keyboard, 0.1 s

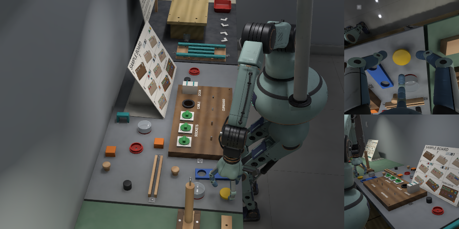R 205 1184 997, 0 100 0, -78 0 -62, 72, tips 0 -44 146, 38 22 147, -38 22 146. Base. Camera 1982, 0 64 77, 100 0 0

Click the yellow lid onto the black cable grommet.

> a1 f9 x6 thumb 0 5 0 index -5 -3 0 middle 4 -2 0
